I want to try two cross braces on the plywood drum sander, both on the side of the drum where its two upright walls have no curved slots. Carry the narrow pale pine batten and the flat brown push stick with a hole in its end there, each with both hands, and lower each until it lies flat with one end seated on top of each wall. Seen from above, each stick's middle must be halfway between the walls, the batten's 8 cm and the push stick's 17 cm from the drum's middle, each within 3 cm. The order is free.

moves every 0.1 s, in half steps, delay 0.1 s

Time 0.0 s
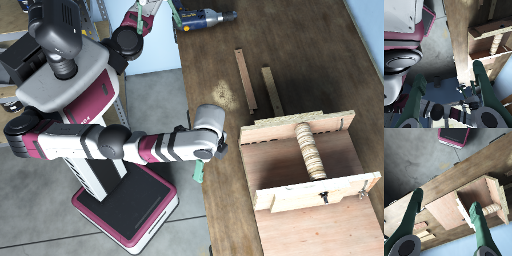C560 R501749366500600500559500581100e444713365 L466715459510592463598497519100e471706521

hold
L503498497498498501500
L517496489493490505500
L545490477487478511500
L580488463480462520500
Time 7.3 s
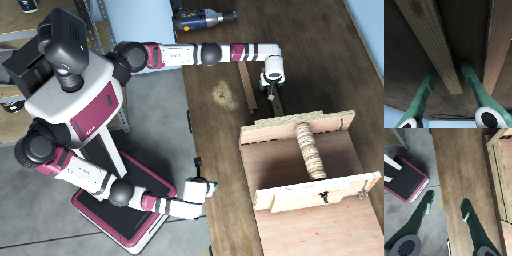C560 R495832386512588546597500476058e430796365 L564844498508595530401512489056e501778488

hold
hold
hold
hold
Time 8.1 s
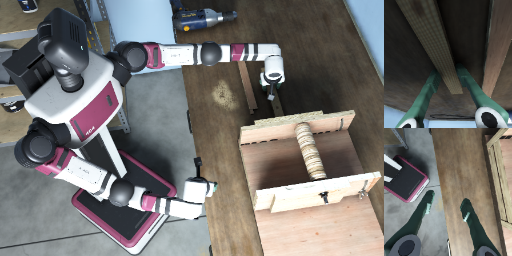C560 R495832386512588546597500476058e430796365 L564844498508595530401512489034e501778488

L506496498504510500500
L509496496504520500500
L517496494502532499500
L520498490500538500500
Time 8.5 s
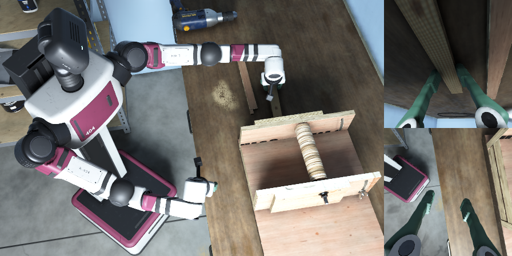C560 R495832386511588546597500476058e430796365 L566843497513594531401512505034e501778488

L520498484501542502500
L519498478501544502500
L517498472500544500500
L515498466500542500500
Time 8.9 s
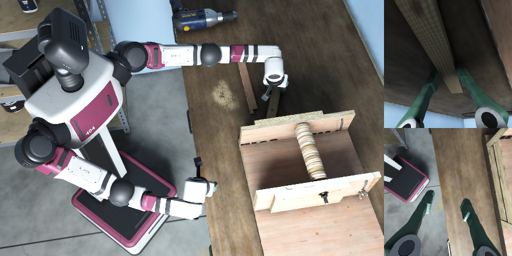C560 R495832386511588546597500476058e430796365 L571843493521594526408511537034e501779488

L512498463501542502500
L510498458501542502500
L506500455503544501500
L501500451503544501500
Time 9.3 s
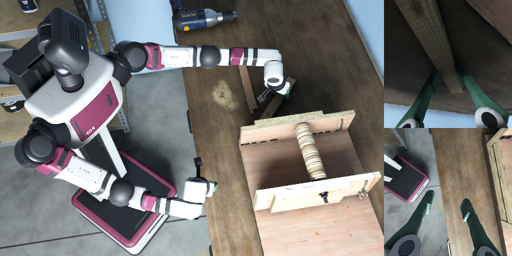C560 R495832386511588546597500476058e430796365 L573843484528594519425509566034e500781487

L495500446501542502500
L486500441503542501500
L478498436503542503500
L465498430503542503500
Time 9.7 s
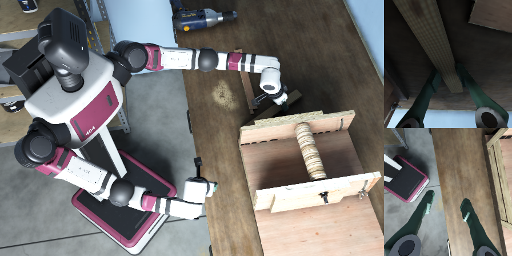C560 R495832386511588546597500476058e430796365 L570843471532594512451506587034e498786487

L452500429503540503500
L435500435504534500500
L420498442503526501500
L410500455503516503500
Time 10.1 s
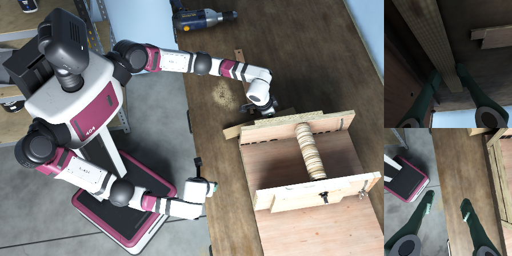C560 R495832386511588546597500476058e430796365 L557843456534594506475503597034e491794490

L406500465503506503500
L402500479503498501500
L400500489501492502500
L399500498501488502500
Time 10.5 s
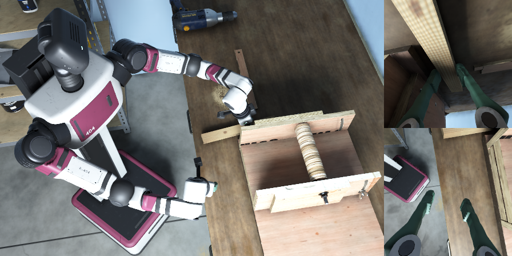C560 R495832386511588546597500476058e430796365 L535843450534594507477501597034e483802495

L403502505501484502500
L416502509501482502500
L431502511501484504500
L452504510500488504500
